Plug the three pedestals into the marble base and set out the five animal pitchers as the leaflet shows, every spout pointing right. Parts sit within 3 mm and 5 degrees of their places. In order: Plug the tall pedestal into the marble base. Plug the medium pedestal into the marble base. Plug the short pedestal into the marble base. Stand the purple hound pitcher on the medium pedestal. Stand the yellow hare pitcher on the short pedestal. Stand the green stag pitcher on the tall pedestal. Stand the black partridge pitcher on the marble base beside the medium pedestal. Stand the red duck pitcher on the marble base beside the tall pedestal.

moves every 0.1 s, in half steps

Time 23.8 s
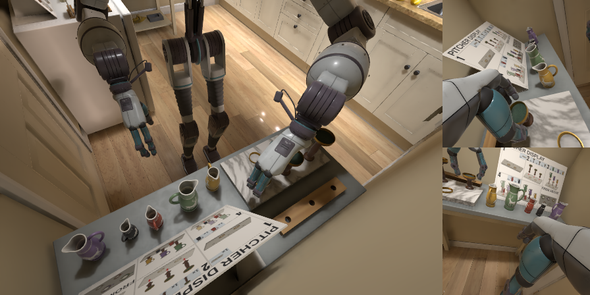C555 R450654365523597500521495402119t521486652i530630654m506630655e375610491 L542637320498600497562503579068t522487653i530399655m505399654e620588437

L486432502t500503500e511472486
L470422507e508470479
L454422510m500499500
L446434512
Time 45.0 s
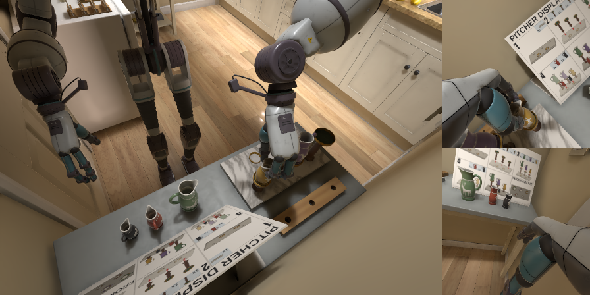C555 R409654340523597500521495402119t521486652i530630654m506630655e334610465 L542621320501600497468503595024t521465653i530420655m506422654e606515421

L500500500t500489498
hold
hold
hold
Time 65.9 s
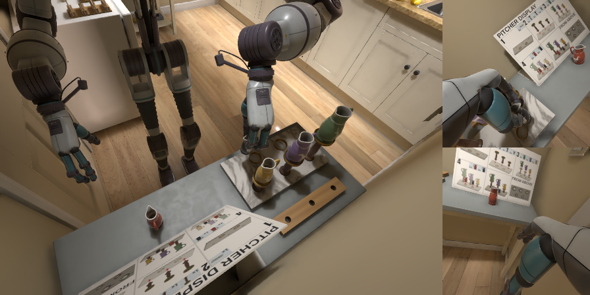C555 R409654340523597500521495402119t521486652i530630654m506630655e334610465 L533624344499600499472501596015t521460653i529422655m506427653e597584461

L550558519504468498500e492514530
L526552508502484499500
L507538501
hold
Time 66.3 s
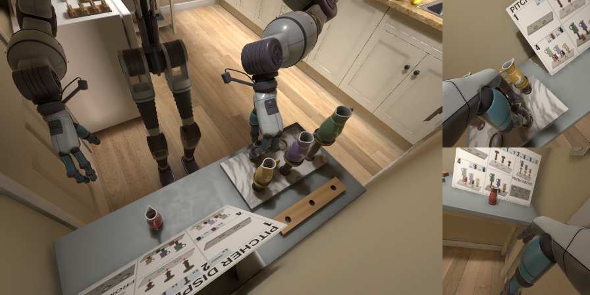C555 R409654340523597500521495402119t521486652i530630654m506630655e334610465 L540635346499600499458500591015t521460653i529422655m506427653e596586467

hold
hold
L503502501499496498500
L505504502497490497500
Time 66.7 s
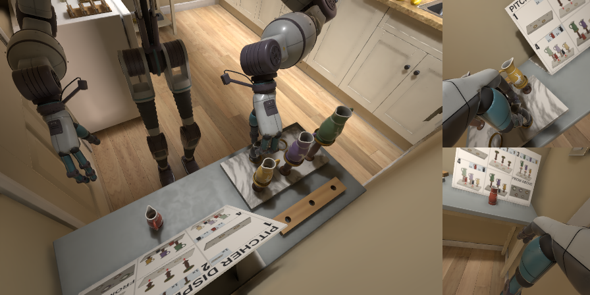C555 R409654340523597500521495402119t521486652i530630654m506630655e334610465 L540635346500600499457501590015t521460653i529422655m506427653e595587467

L505506502497490497500
L505506502497490497500
L503504503497490497500
L503504503495490498500
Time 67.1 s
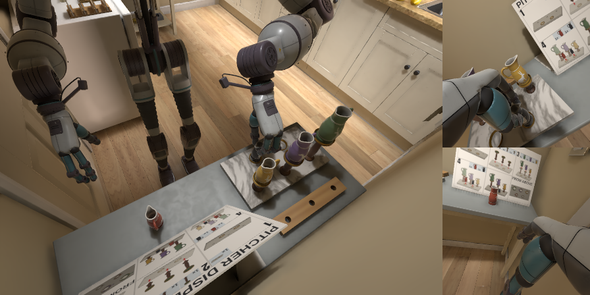C555 R409654340523597500521495402119t521486652i530630654m506630655e334610465 L542636347501600496450504586015t521460653i529422655m506427653e594589467

L503508501
L501514502499498498500
L500514500
L500512500
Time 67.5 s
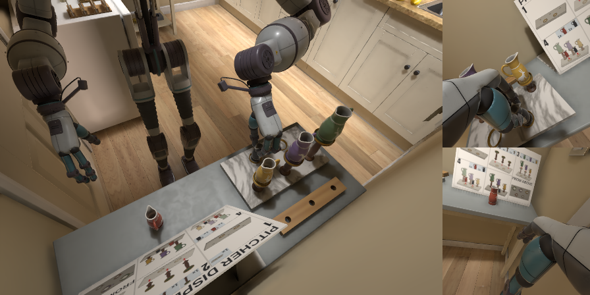C555 R409654340523597500521495402119t521486652i530630654m506630655e334610465 L542638347503600495447506585015t521460653i529422655m506427653e593590468

hold
hold
hold
L500502500t501495499i500505499
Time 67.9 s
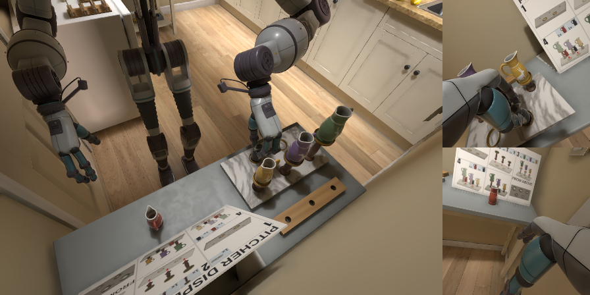C555 R409654340523597500521495402119t521486652i530630654m506630655e334610465 L542639347503600495447506585015t521460653i529422655m506427653e593591468

Lt500499500i500501500
L500502500t500501500i500499500m500499500
hold
Lt500501500i500499500m500498500
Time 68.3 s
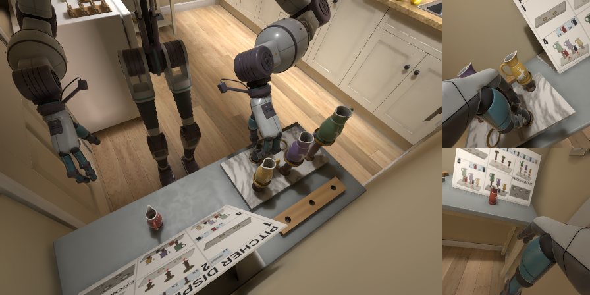C555 R409654340523597500521495402119t521486652i530630654m506630655e334610465 L542639347503600495447506585018t521462653i529421655m506426653e593591468

Lt500501500i500499500m500498500
Lt500505500i500495500m500494500
Lt501509500i500492499m500491501
Lt501511500i500490499m500488501
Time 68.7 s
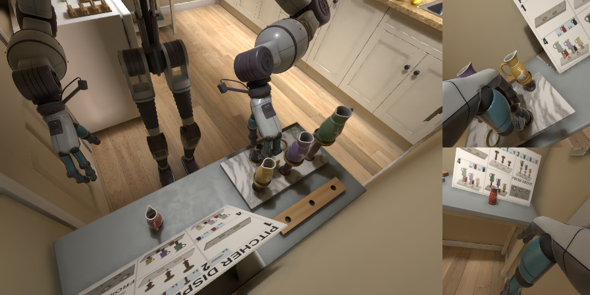C555 R409654340523597500521495402119t521486652i530630654m506630655e334610465 L542640347503600495447506585032t521468653i530414654m506417654e592591468

L500496500t500511500i500490500m500488501
L502476499t500510500i500490500m500488500
L497454499501502502500t500508500e512482488
L469444499501516502500m500495500e512482479
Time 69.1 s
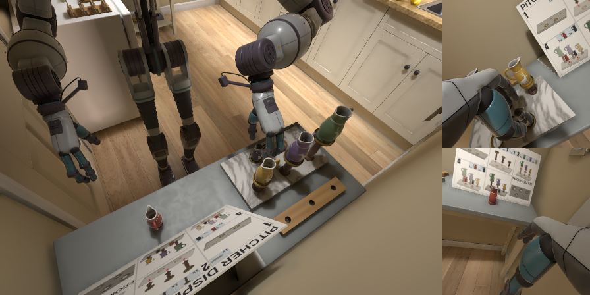C555 R409654340523597500521495402119t521486652i530630654m506630655e334610465 L541633347502600495449506586056t521480653i530403654m506404654e594589467

L435448497503532501500e507490472
L410466495503544501500e499500465
L398484490500550500500e495504460
L395500487501552502500e492510453
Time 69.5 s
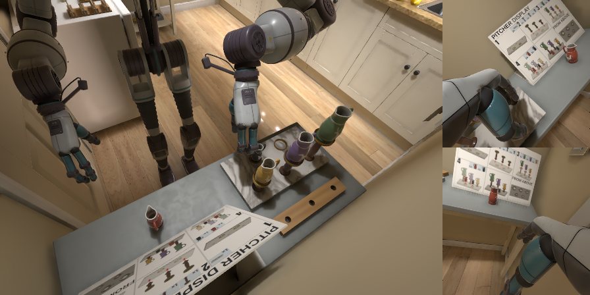C555 R409654340523597500521495402119t521486652i530630654m506630655e334610465 L521627345501600495480505598058t521481653i530403654m506403654e594588460

L400498478501554502500e489510443
L404500469503554503500e488506435
L409500461503554503500
L414498452501554502500
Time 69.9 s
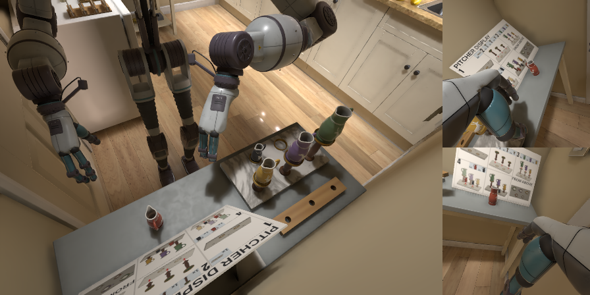C555 R409654340523597500521495402119t521486652i530630654m506630655e334610465 L501627338500600497521503598058t521481653i530403654m506403654e591590446

L418500446501554502500
L424498436501556502500
L430500429501556502500
L434500420501554502500
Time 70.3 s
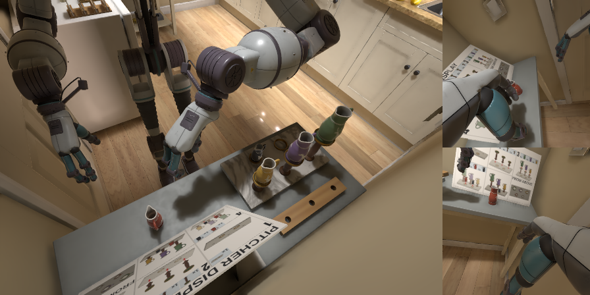C555 R409654340523597500521495402119t521486652i530630654m506630655e334610465 L485627325500600498559501581058t521481653i530403654m506403654e586588425

L439498411503552501500
L445498404503552501500
L449500400501552502500
L456506401501548502500
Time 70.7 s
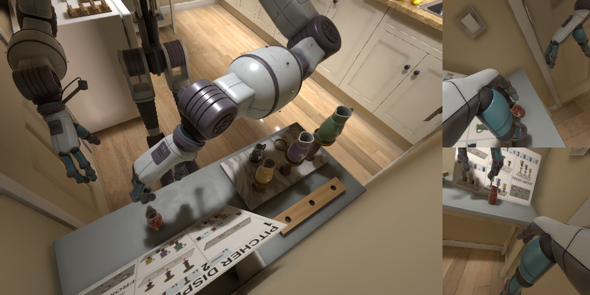C555 R409654340523597500521495402119t521486652i530630654m506630655e334610465 L473626304500600500585500552058t521481653i530403654m506403654e575582401

L462512408500544500500
L473522433498532501500
L485528463498518501500
L496522486
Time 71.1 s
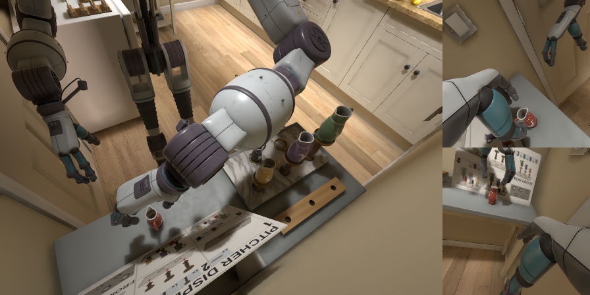C555 R409655339523597500521495402119t521486652i530630654m506630655e334610465 L468631292500600501594500533058t521481653i530403654m506403654e563581386

hold
hold
hold
L492520497t500497500i500501500m500501500e497502497
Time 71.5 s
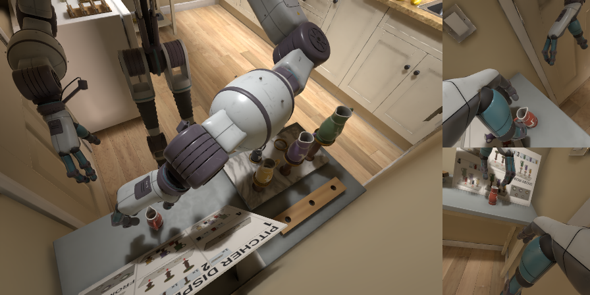C555 R409654340523597500521495402119t521486652i530630654m506630655e334610465 L468632292499600500594500534058t521481653i530403654m506403654e562581386

L488540497499500498500t500493500i500505500m500505500
L492548497t500490500i500508500m500508500
L497540499t500489500i500510500m500510500
L502524499t500489500i500511500m500511500
